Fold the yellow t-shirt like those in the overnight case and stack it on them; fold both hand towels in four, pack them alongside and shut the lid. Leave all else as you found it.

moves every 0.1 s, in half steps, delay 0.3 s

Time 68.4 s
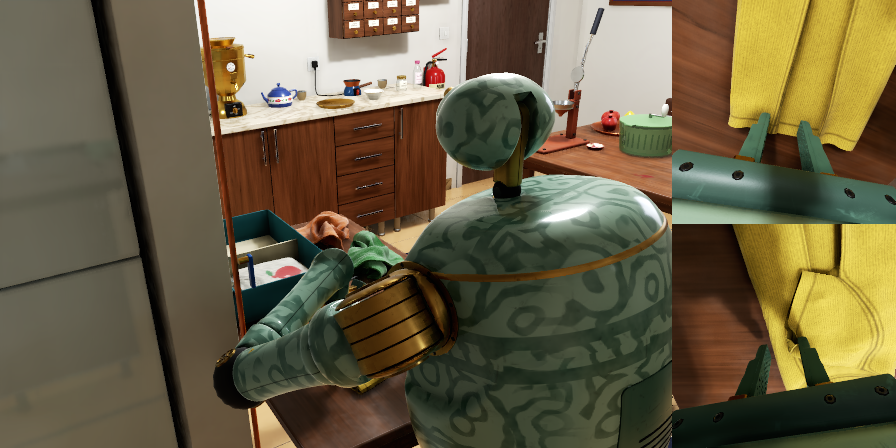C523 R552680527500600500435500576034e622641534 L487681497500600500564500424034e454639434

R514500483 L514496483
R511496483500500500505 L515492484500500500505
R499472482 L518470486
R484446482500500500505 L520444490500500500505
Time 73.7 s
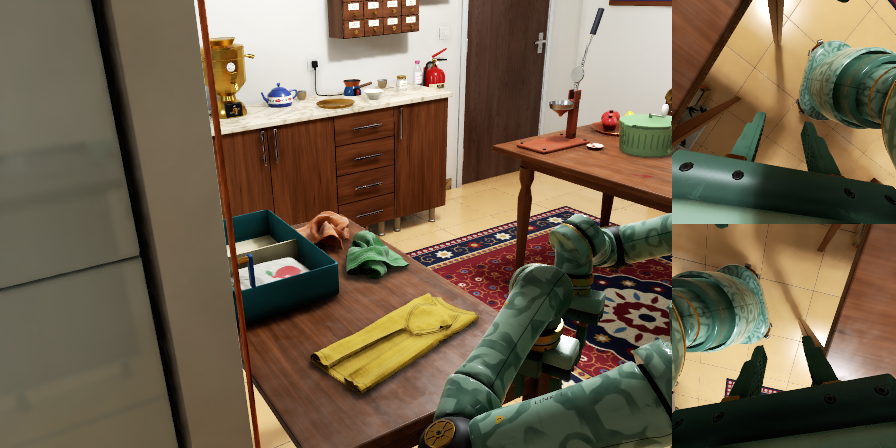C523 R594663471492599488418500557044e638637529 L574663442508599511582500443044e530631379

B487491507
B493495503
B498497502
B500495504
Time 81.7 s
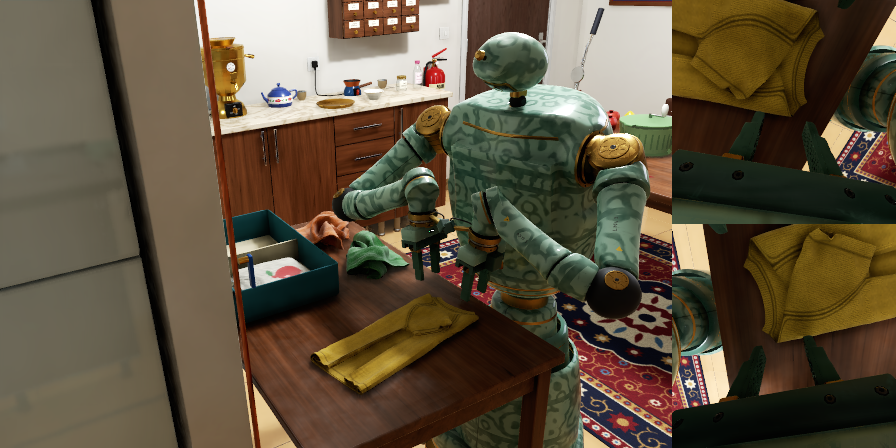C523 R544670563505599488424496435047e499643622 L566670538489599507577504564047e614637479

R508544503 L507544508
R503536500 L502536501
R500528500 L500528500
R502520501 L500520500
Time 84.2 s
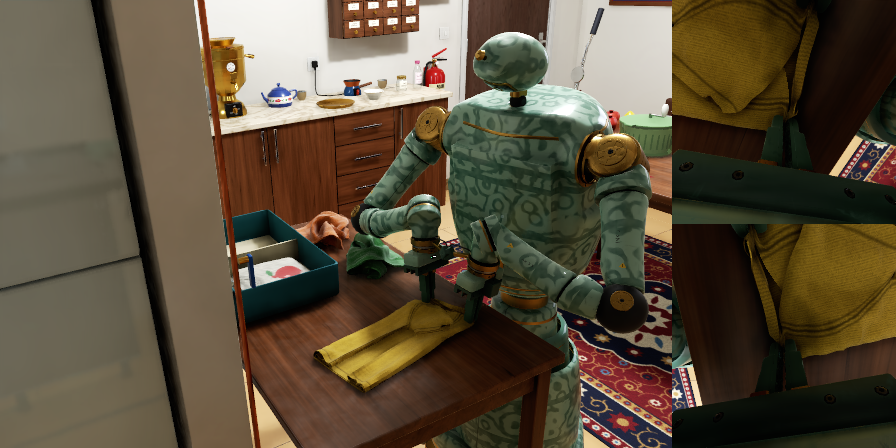C523 R543684562503599486424493435006e511656629 L564684537487599505576507565005e622648485

hold
hold
hold
hold
hold
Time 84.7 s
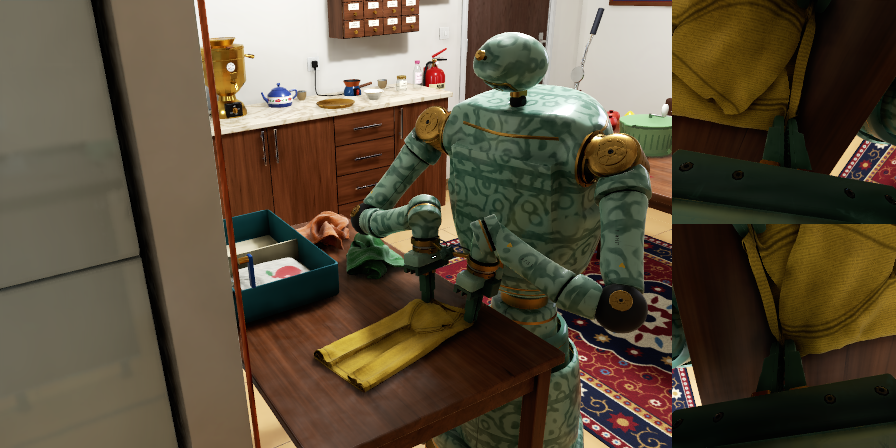C523 R543684562502599486424492435004e510655629 L564684537487599505576507565003e621648485

hold
R498498499 L498498496
R495490496 L497490495
R492480494 L492480494
R491468493 L491468493e485482490
R486458489501500498500 L487458487e478474486
R482452484 L482452484501500498500e472464481
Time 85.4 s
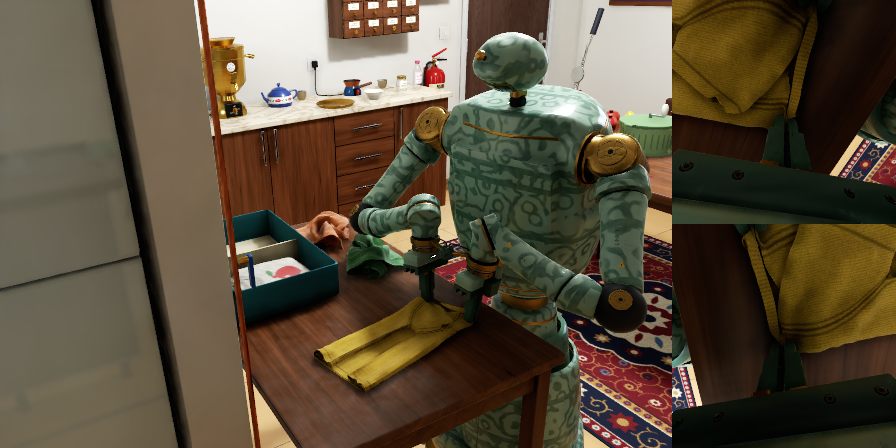C523 R542683561502599487424493435004e508654627 L563683536487599505576507565003e620646484

R479450481 L479452481e472460481
R478450480 L478452480e474458482
R475454480 L476454479e477460484
R472456478503500500500 L473454476500500497500e477462487
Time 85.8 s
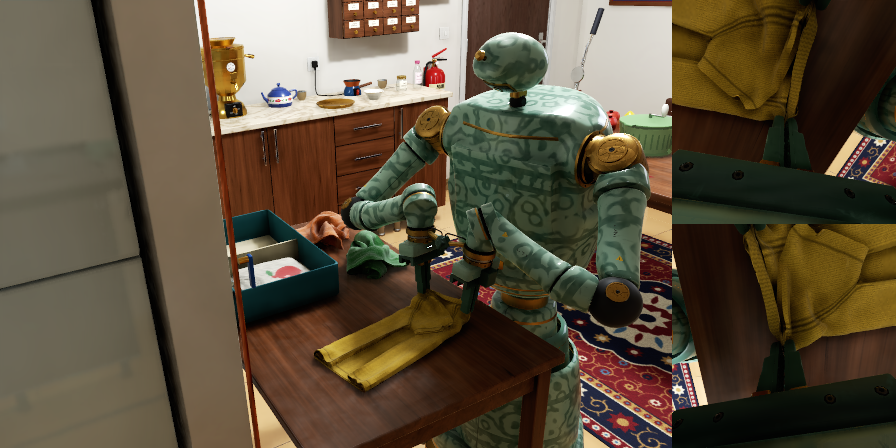C523 R539673558503599487424494435004e501645621 L560673533488599505576506565003e615639480

R470458474 L470458474e479464488
R468460473 L469460471e480466490
R468464473 L468464470
R465464470 L465466470
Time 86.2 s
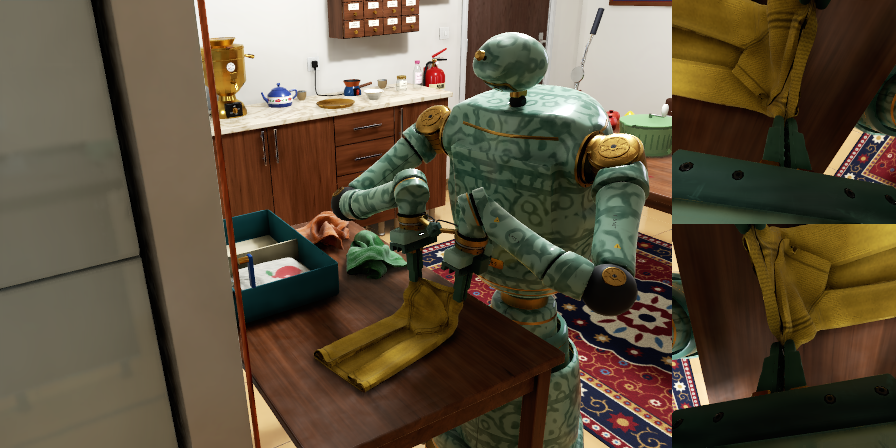C523 R533663553503599488424495435004e496636616 L554663528489599505576505565003e609630477

R463468469500500500500 L465470470500502500500
R463474469 L465474467
R462478468 L463478466500500500500
R462480468500500500500 L463480466e481488505
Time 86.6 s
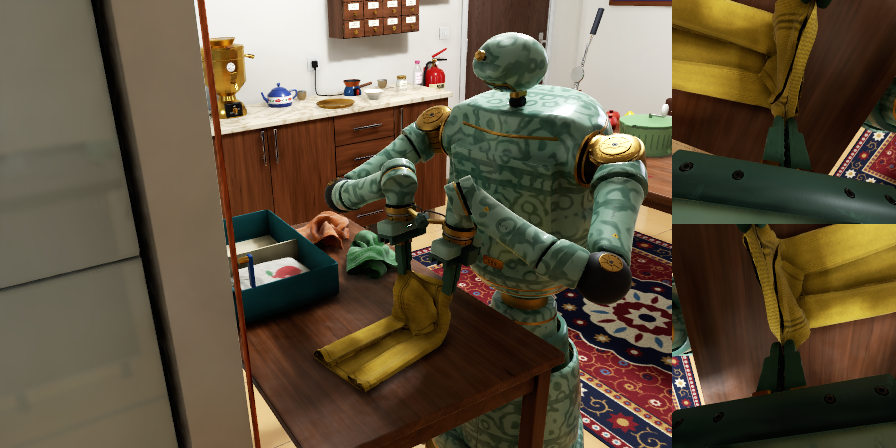C523 R525655547504599489424495435004e493629611 L547655521489599506576505565003e606624476

R460484466 L462484465498500499500e480492510
R459488465502500501500 L460490466e479494511
R460494466 L460494466500500500500e480498510
R462498465 L462498465500500500500e479500511
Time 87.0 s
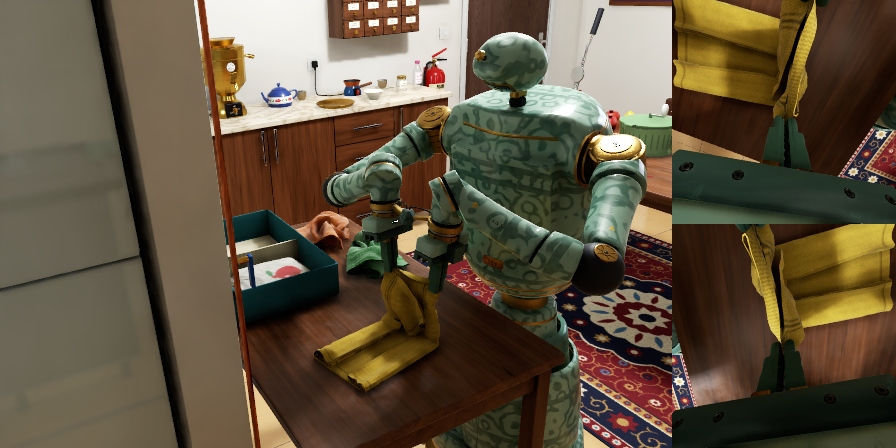C523 R517651540504599489424496435004e493625607 L538651514490599506576504565003e602621477

R462502465e507494478 L462502465e479502514
R462506468500500500500e506490479 L462506468e478504518
R462510468e509492479 L462510468500498500500e477506520
R462514468 L463514466e476508521
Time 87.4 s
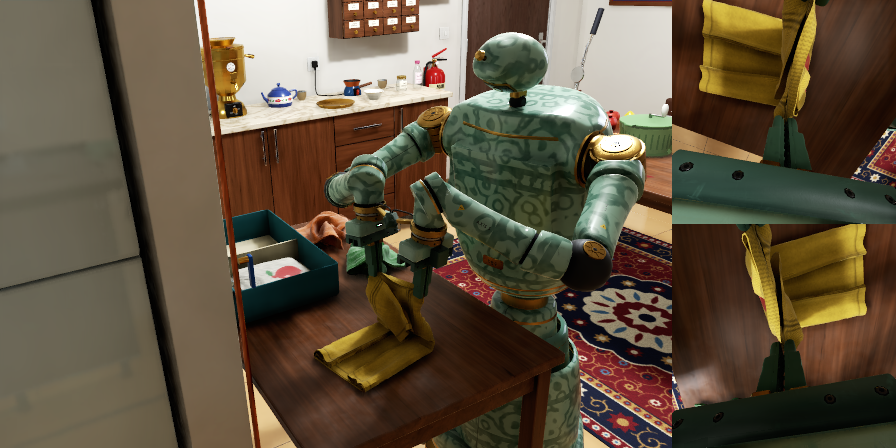C523 R507650532504599491424497435004e494623602 L529650506491599506576503564003e597620479

R465518467 L465520467498500499500
R465522470500502500500 L465524470
R467526471 L467526471
R468530473 L470530474
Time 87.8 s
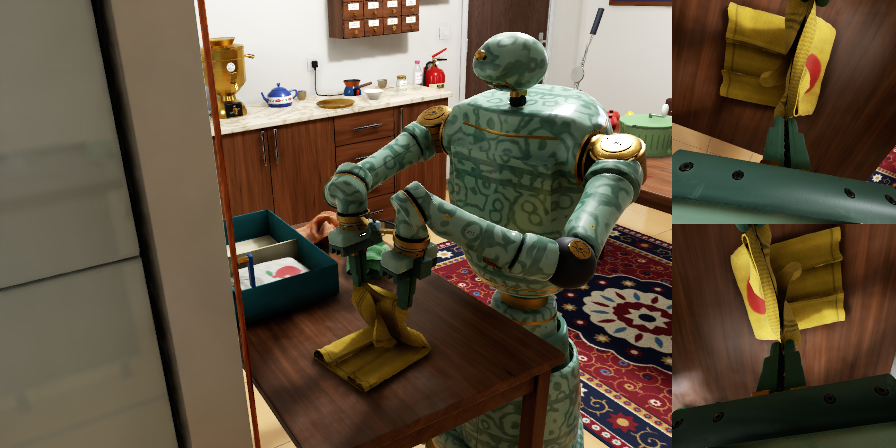C523 R499652525505599491424498435004e497623596 L521652499492599507576502565003e592622484

R470534474500500503500 L471534475500500500500
R473536476 L473536476
R474538477 L474538477
R476540479e523504474 L476540479
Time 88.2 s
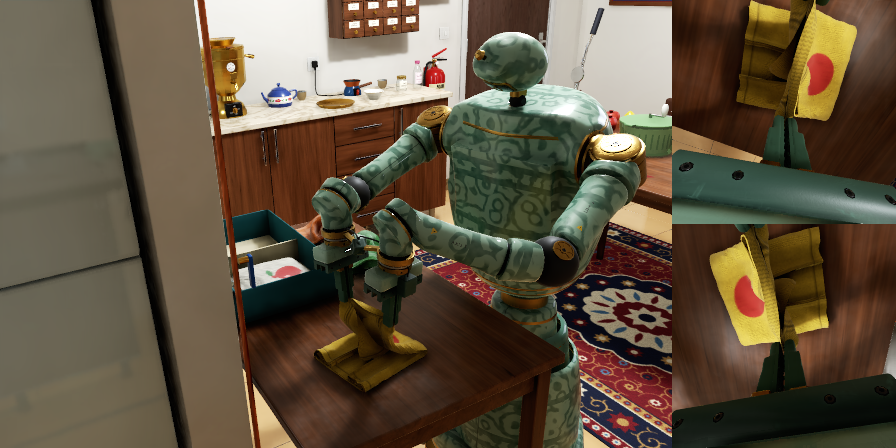C523 R491658518506600492424499435004e502624590 L514658492493600507576501565003e587623490

R479542481500500500500e524502473 L479544481498500499500
R482544484 L482544484
R484538488 L484540488
R487532490 L487532490
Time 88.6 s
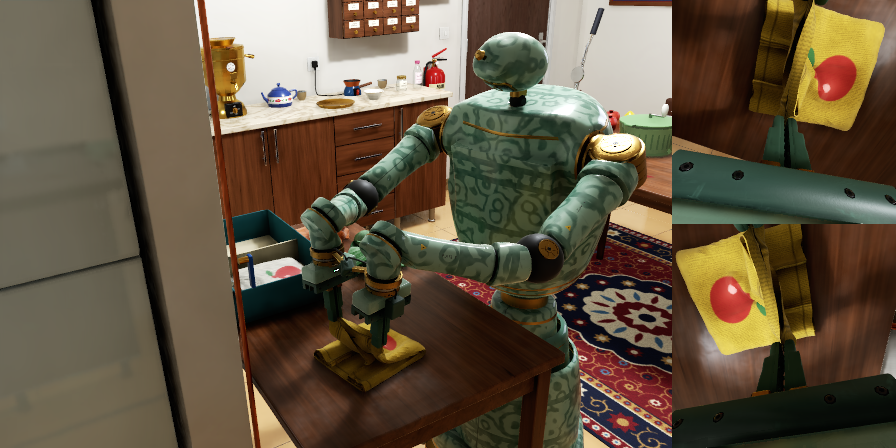C523 R486667514506600493424499435004e507624584 L508667487494600507576500564003e582623495

R492524494 L492522494
R495516496502500501500 L497516495
R498508499
L500502500
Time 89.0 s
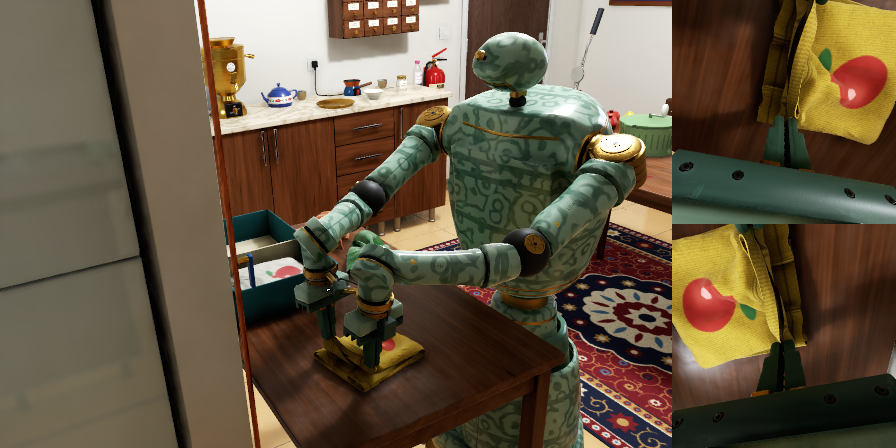C523 R483675511506600493424500435004e510623581 L505675485494600507577500564003e578622499

hold
hold
hold
hold
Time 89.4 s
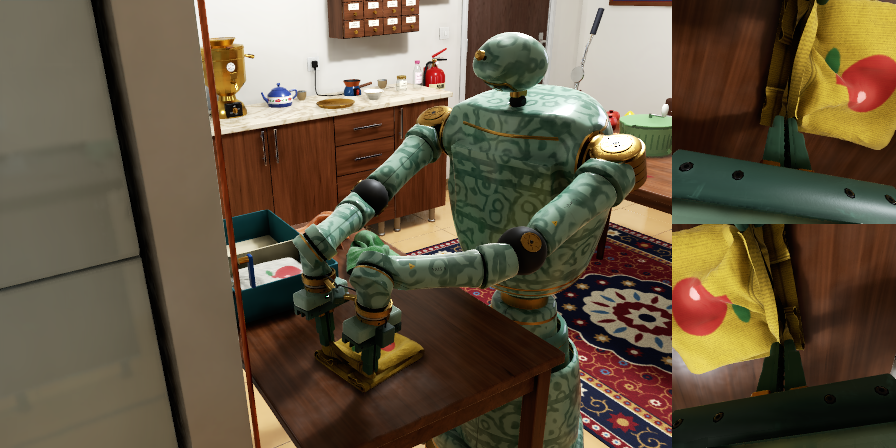C523 R482677511506600494424500435004e510622580 L504677484494600507576500564003e578622499

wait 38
R494502498498500503500 L498502496498500503500
R489506494495500506513 L493506492496500505514
R488506493494500508500 L489504489495500506500
R487500490492500507524 L486500489494500508517
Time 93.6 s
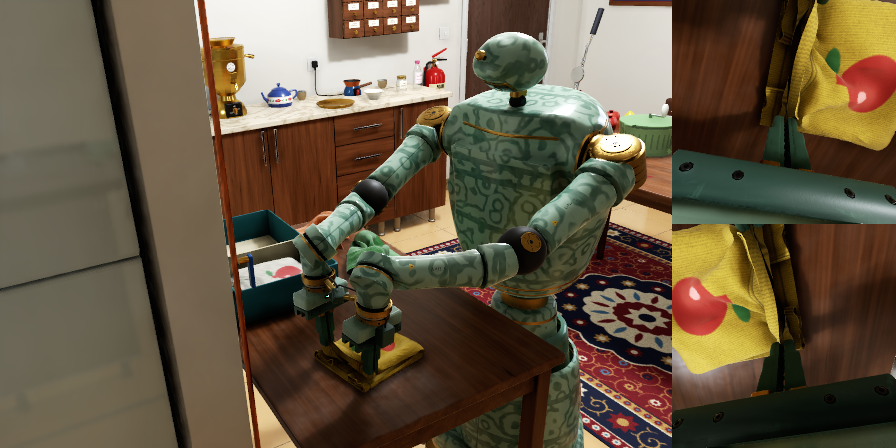C523 R482677510505600493424499435004e510622580 L504677484493600506576501564003e578622499

R487498487492500507500 L487498490492500507500
R487498487494500508500 L487498490494500508500
R485498486493500509500 L484498488493500509500
R482496484491500511500 L482498484491500511500
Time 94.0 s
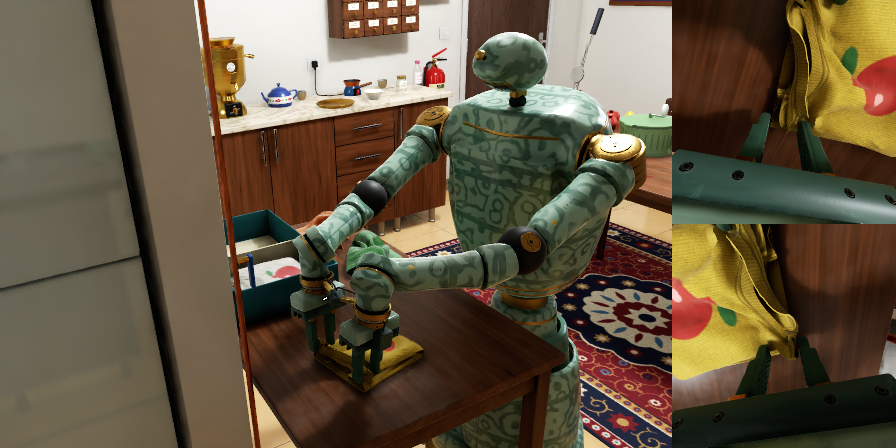C523 R478678508500599488424492435034e510623580 L501678481489599502576508564034e578622499

R482496484490500513500 L482498484490500513500
R482496484489500511500 L482498484489500511500
R481498485489500511500 L481498485489500511500
R481494485491500511503 L480492487490500513503
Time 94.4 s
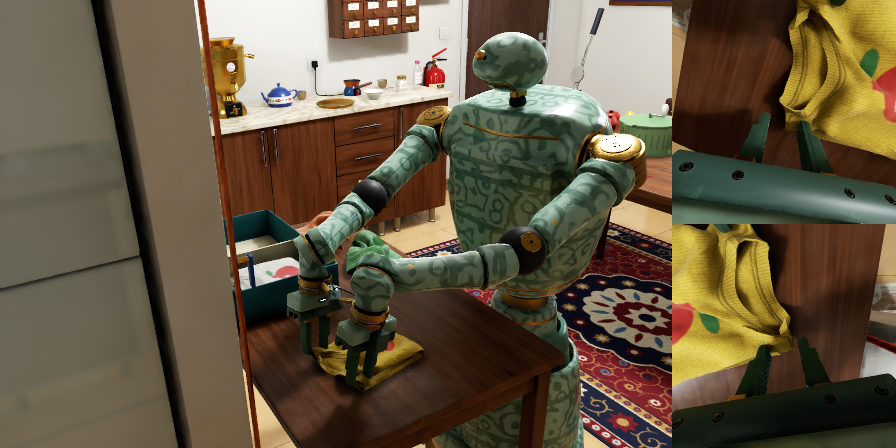C523 R475678505492598482425482436034e510622580 L498678478481598496575518563034e578623499

R492476494494500508500 L491474493
R502454501498500503503 L503454500498498503503
R505444507 L506442505
R511444509500500500503 L511446509501500498503
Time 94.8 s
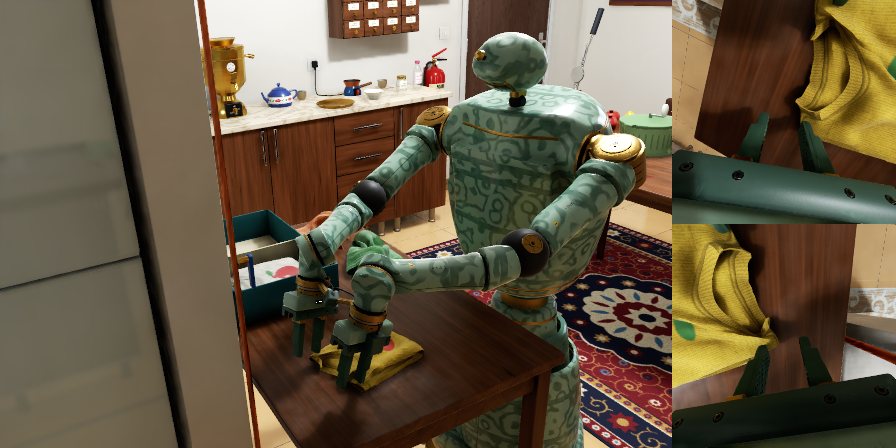C523 R471675502485596476427473437037e509623582 L494676475474596489574527562037e579623498

R530460523501500496500 L527460524504502498500
R548478543503500492504 L549476541505500497504
R558486553505500494500e481536546 L560486550507500495500
R560486552505500494503 L562488551507500495503
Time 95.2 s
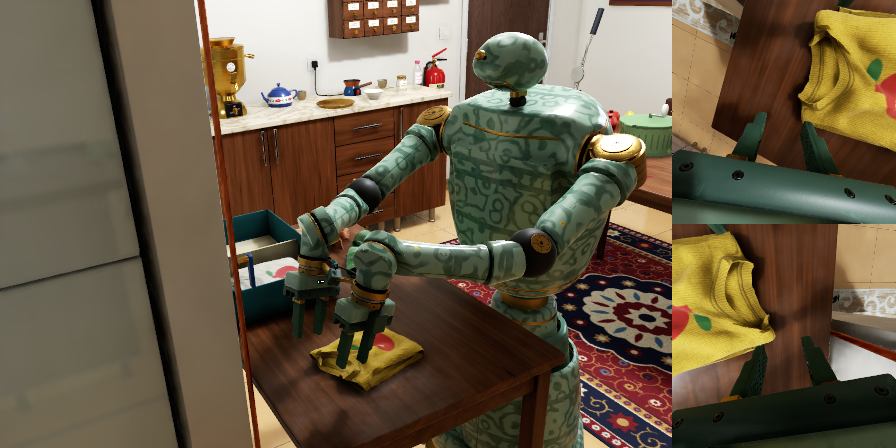C523 R474665505485596476427473438043e505624586 L497665478474596490573527562043e583623493

R559488551505500491500 L560488552507500495500
R560488552505500491503 L560486552508502493503
R560488552505498491500 L559486551508502493500
R560488552506498492503 L560488552508500493503
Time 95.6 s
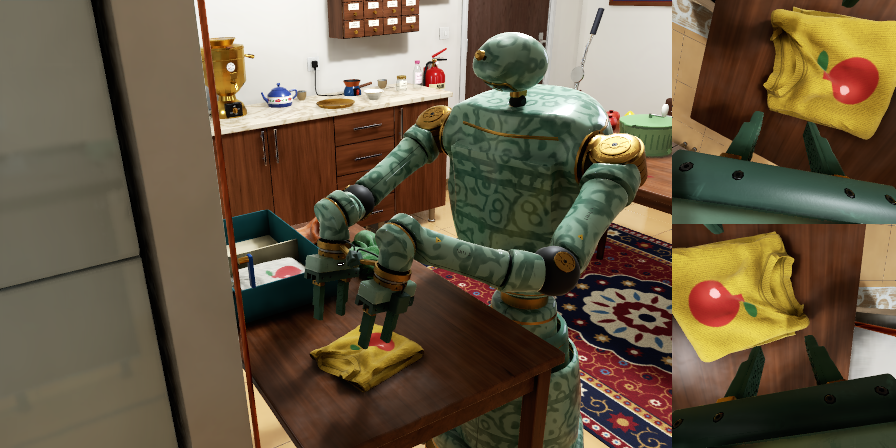C523 R487661515490597478425478437050e502631596 L510662489476597494574523563050e592630488

R560488552506500492500 L562488551508500493500
R556488549505500491500 L557488547508500493500
R535492530 L535492530
R514498511
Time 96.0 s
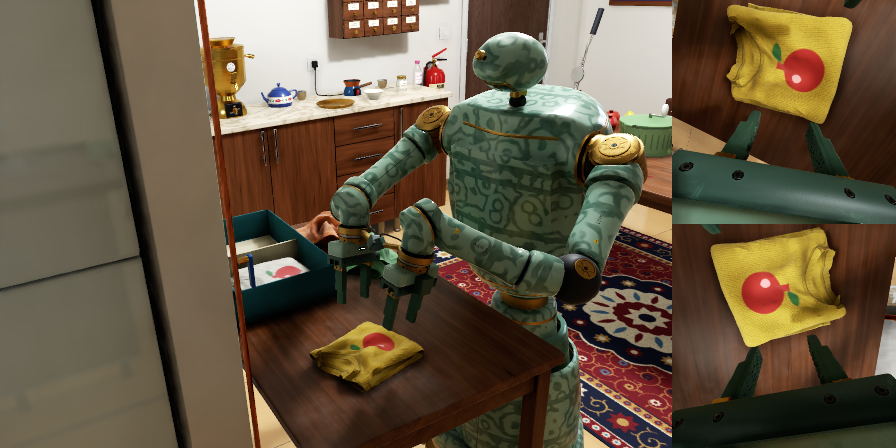C523 R500659527494598480425483436056e498632604 L523659500479598498575517564056e600630483

hold
L500500503
hold
hold
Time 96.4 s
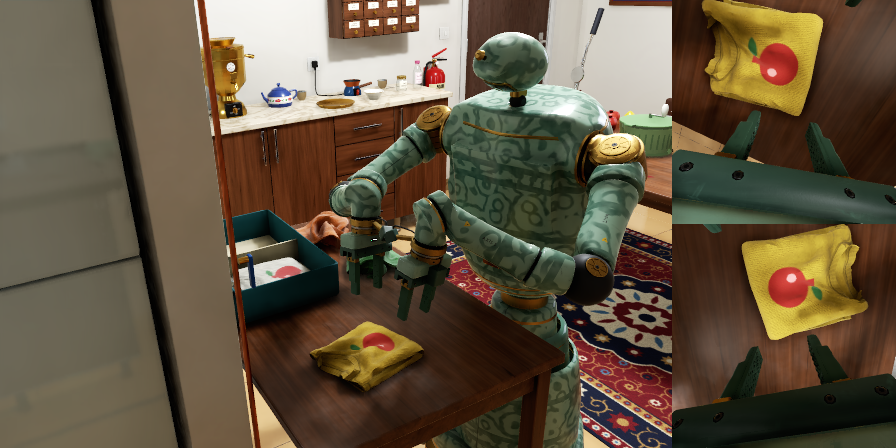C523 R504658530497598481424485436056e496631606 L527658503481598500575514564056e602629481

hold
hold
R500498500
hold
R501498498
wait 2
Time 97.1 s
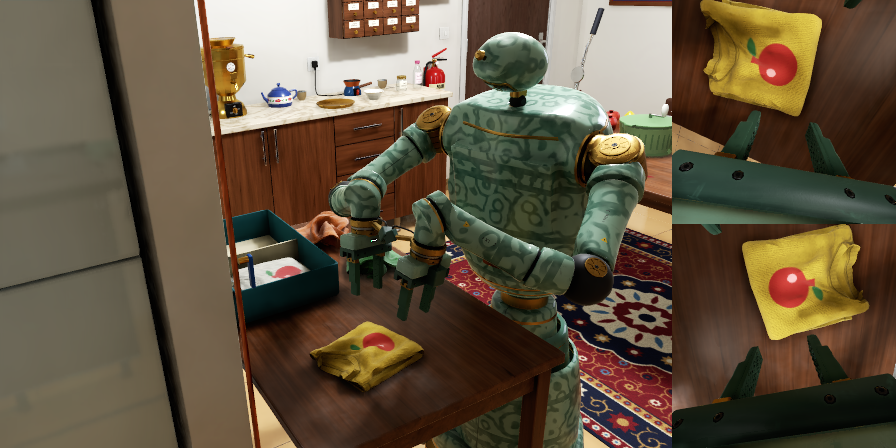C523 R504658530497598482424486436056e496631606 L527658503481598500575514564056e602629481

R502506501 L502506501
R503514500 L500514503
R504522498 L501522506
R504528498501500498500e517526498 L501528506501500498500
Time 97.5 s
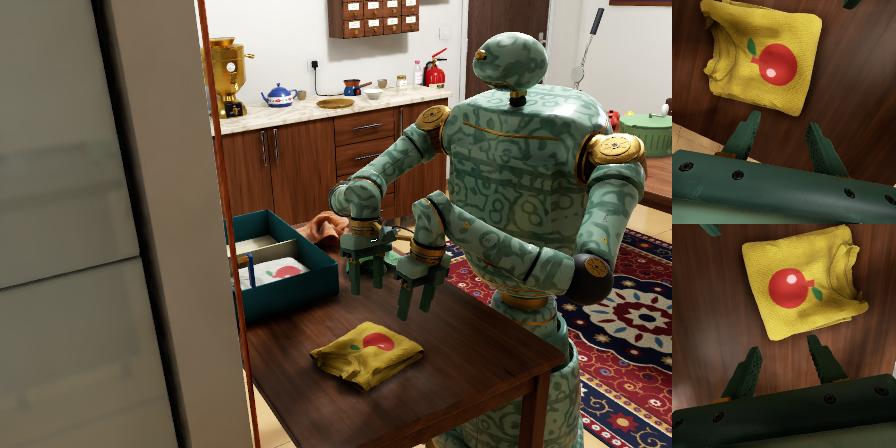C523 R505658530497598482424486436056e497632606 L527658503481598500575514564056e602629481

R507536498 L501536508
R508544496 L501542508
R507546498 L501546508500500500500
R507546498501500498500 L501546508501500498500
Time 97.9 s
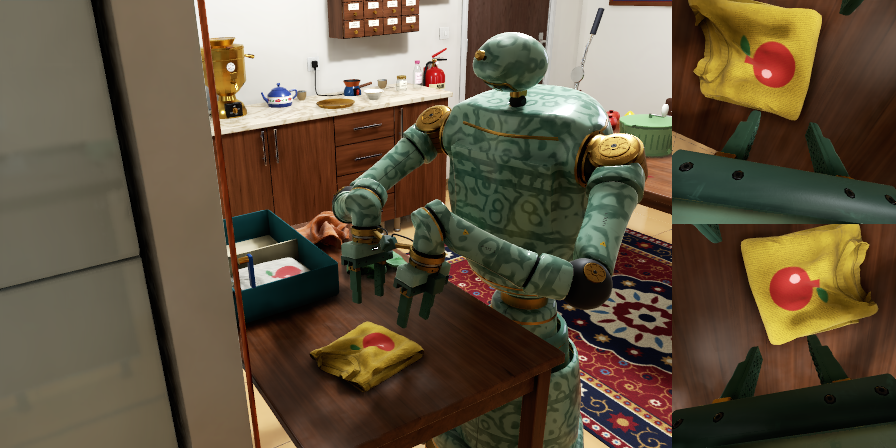C523 R505665529498598482424487436056e500637606 L527665505482598501575513564056e602633483

R504546498 L501546506
R503546500 L500546503
R502540501 L500540500e509528517
R500532500 L500532500
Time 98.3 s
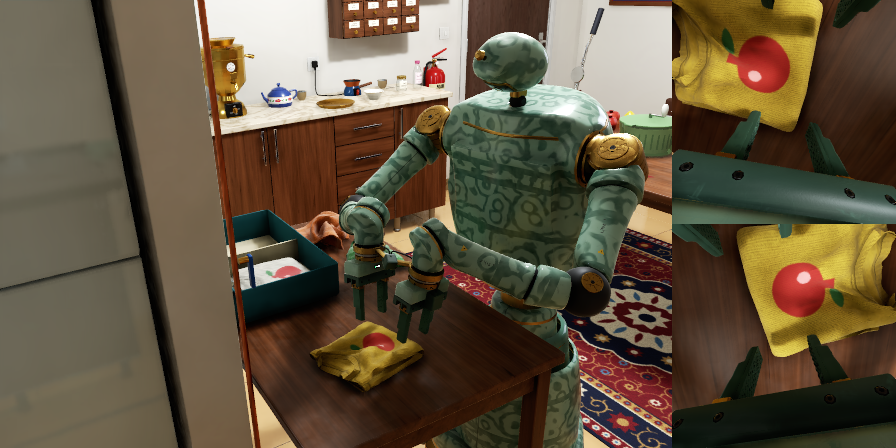C523 R507675529499599483424488436056e504643607 L527675506483599502576512564056e604639486

R500524500 L502524501
R500516500 L502516501
R502508501 L502508501
L500504500
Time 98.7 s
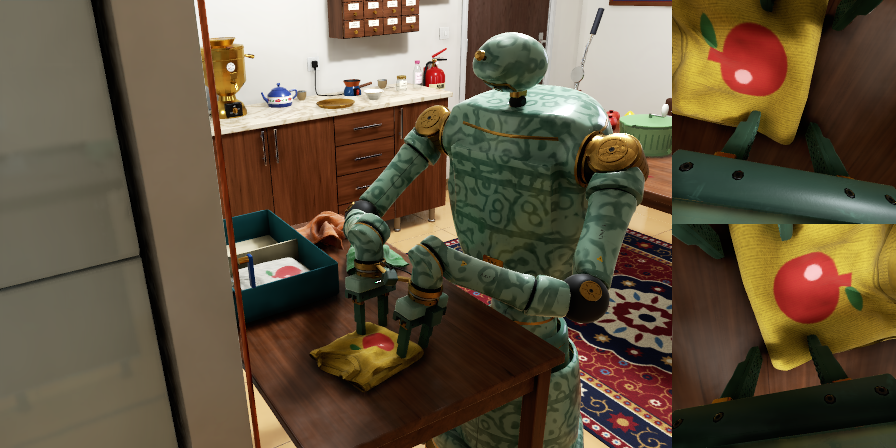C523 R507683528499599483424488436056e507646608 L527683506483599502576512564056e605644489

hold
hold
hold
hold
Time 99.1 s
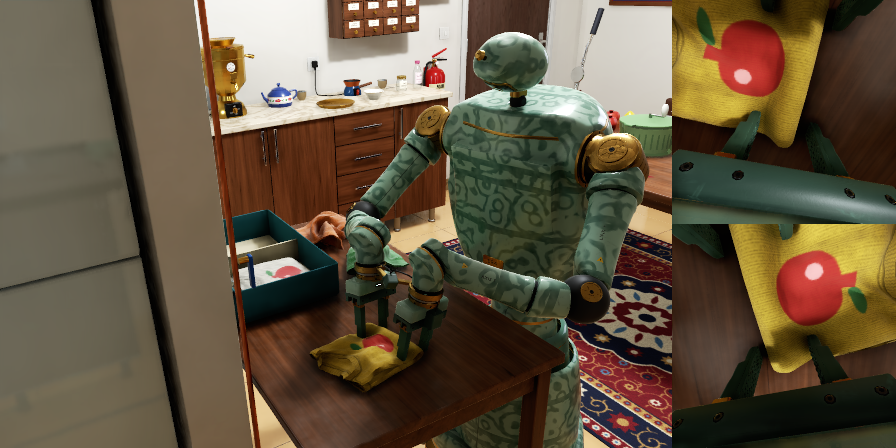C523 R507684529499598483424488436056e507647608 L527684506483598501576513564056e606644489

hold
hold
R500502500
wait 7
R495500496500500500494 L497504498501500498494
R492500494500500500488 L492504494501500498488
R492502494 L492504494
R494502495500500500490 L495504496500500500494
R495502493500500500490 L495504493
R497502495501500498497 L497504495503500500490
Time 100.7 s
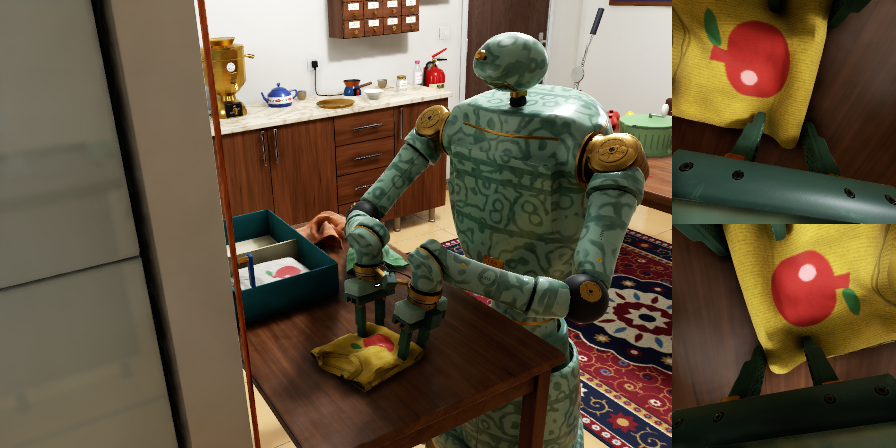C523 R506684528498598483424487436044e507646607 L526683505483599501576512564044e605644490

R494502495 L495504496503500500490
R494502495500500500492 L495506496501500498497
R495502493 L494506495
R497504495500500500495 L495506493501500498492
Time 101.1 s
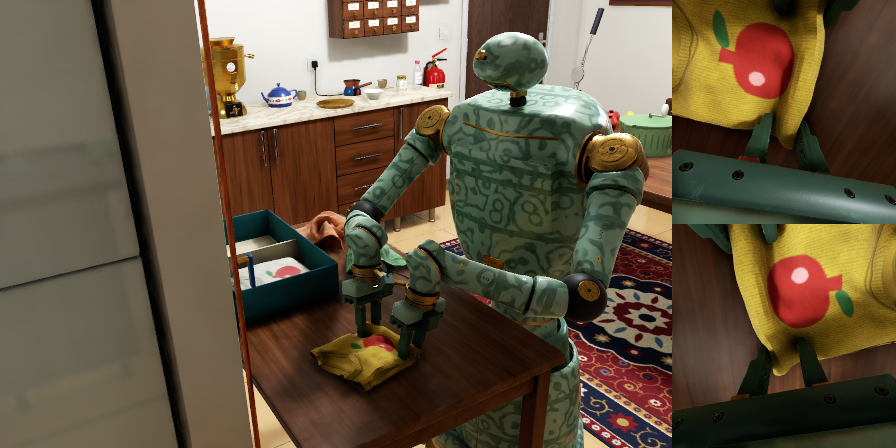C523 R504684527499599483424488436031e507646606 L525683504482598501575513564028e604644490

R494504495 L497506495
R494504495501500498492 L497506495500500500494
R494504495 L495506493
R494504495500500500493 L497508495
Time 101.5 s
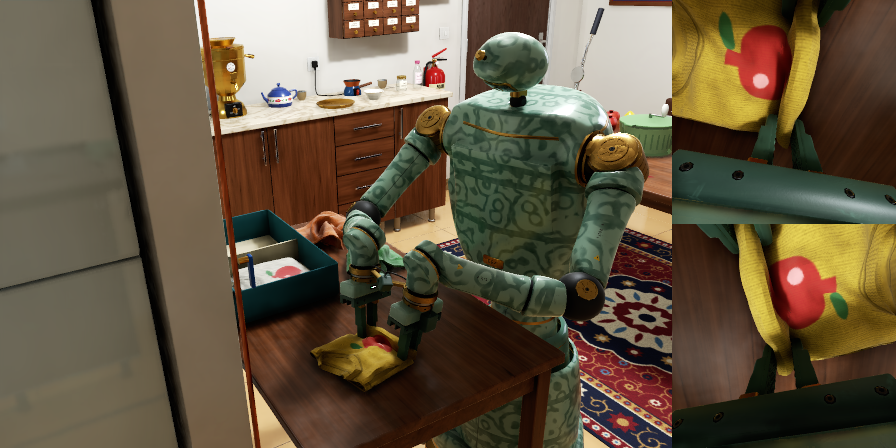C523 R503683526498598482424487436019e507645606 L524683503482598502576512564018e603643490

R497504498500500500493 L498508496
R498506499500500500504
hold
R497504500500500500497
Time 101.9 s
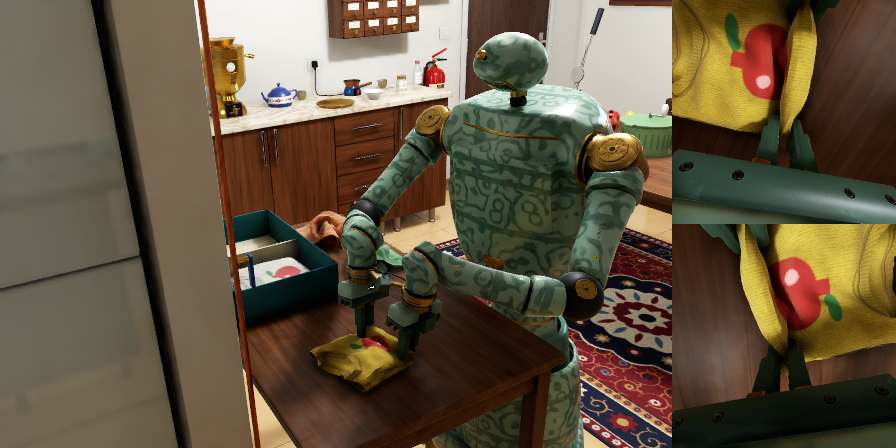C523 R502683525498598482425487436010e507645605 L523683502482598502576513564013e603643490

hold
R500500500 L500500500500500500500
hold
hold
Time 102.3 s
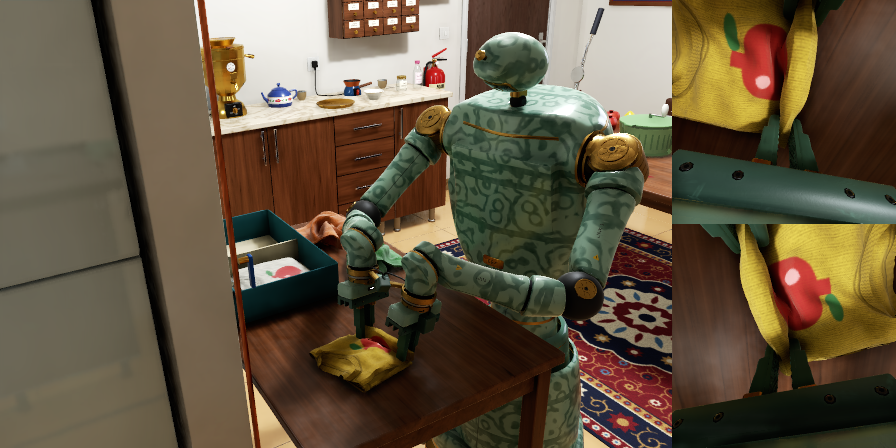C523 R502683525498598482425487436013e507645605 L523683502482598502576513564013e603643490

R500502500
hold
R500502500500500500494 L500504500500500500494
R500502500500500500494 L500502500500500500494
R500502500500500500495
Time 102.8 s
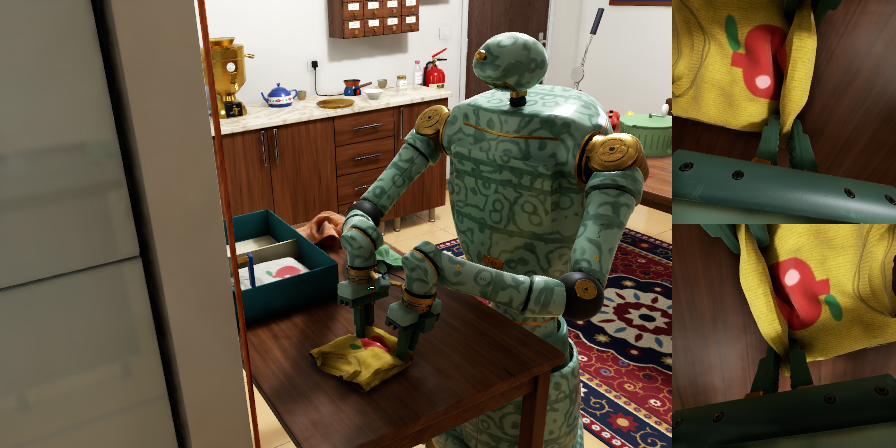C523 R502683525498598482425487436013e507645605 L523683502482598502576513564013e603643490

R500502500500500500495
R500502500500500500495
hold
hold
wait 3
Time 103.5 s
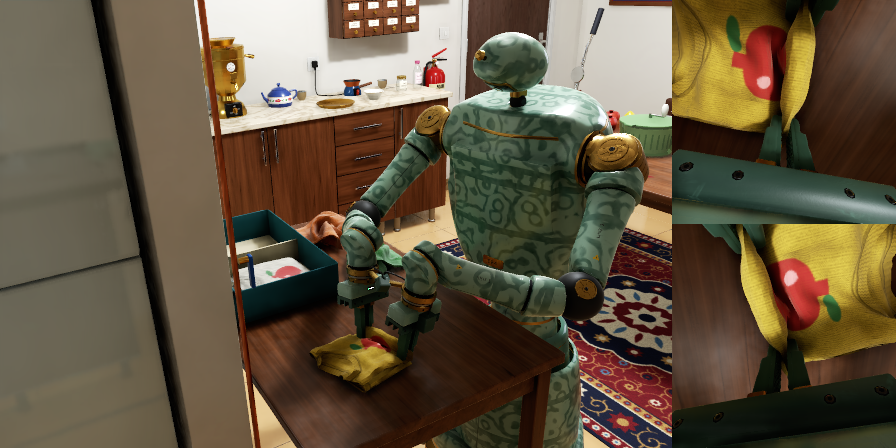C523 R502683524498598482424487436009e507645605 L523683502481598502575513564008e603643490

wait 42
R497494500 L500496497
R496486499 L497488495
R494476495499500502500 L493478492497500500500
R491466493498500503500 L492468491496500502500
R488456493496500505500 L489456489
R486450492496500505500 L487452485498500503500
R483448486495500506500 L484450482493500505500
